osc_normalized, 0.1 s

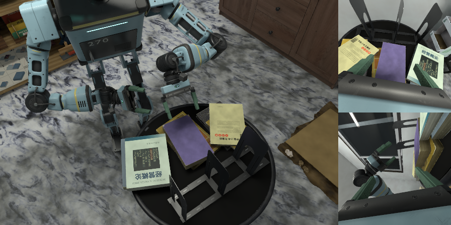R 388 65 127, 66 72 22, 28 3 -96, 110. L 548 187 187, 75 4 -67, 5 -100 0, 110. Base. Camera 1188 -82 1100, -57 19 -80, 35 94 -3

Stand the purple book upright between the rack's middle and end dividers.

[-0.070, -0.010, -0.109, 0.000, 0.073, -0.050, -1.00, 0.000, 0.000, 0.000, 0.000, 0.000, 0.000, -1.00, 0.000, 0.000, 0.000]
